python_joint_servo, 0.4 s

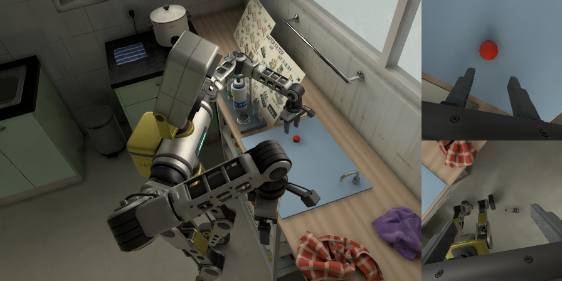R joints -16 138 43 92 -42 102 -147, 368 -269 479, 0 0 -100, 0 -100 0, 110. L joints 46 78 -61 103 -101 79 -14, 377 413 79, -1 -1 -100, -62 -79 1, 50. Torso joints 446. Base. Camera 412 -639 1158, -26 63 -74, 96 26 -12
right.servo_j([-0.279, 2.409, 0.754, 1.613, -0.738, 1.780, -2.560])
right.gripper.move(0.110)
left.servo_j([0.807, 1.367, -1.060, 1.804, -1.760, 1.373, -0.250])
left.gripper.move(0.050)
torso.move(0.446)
base.move(0.000, 0.000, 0.000)

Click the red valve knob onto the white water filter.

right.servo_j([-0.280, 2.410, 0.754, 1.610, -0.737, 1.782, -2.561])
left.servo_j([0.876, 1.269, -1.137, 1.705, -1.796, 1.359, -0.229])
